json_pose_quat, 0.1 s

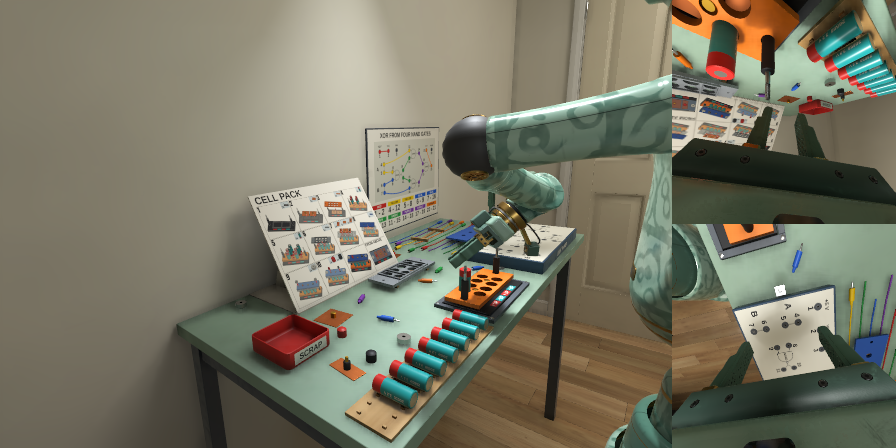R 422 -302 154, 0 0 -100, 99 -12 0, 92. L 455 85 124, 65 40 -64, -37 91 19, 33. Base. Camera 223 840 388, 57 -79 -22, -82 -57 -5
{"right": {"position": [0.422, -0.302, 0.154], "rotation": [0.001, 0.747, 0.665, 0.002], "gripper": 0.092}, "left": {"position": [0.455, 0.085, 0.124], "rotation": [0.389, -0.132, 0.897, 0.166], "gripper": 0.033}, "base": [0.000, 0.000, 0.000]}

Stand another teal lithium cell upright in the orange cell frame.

{"left": {"position": [0.457, 0.115, 0.118], "rotation": [0.314, -0.114, 0.926, 0.173]}}
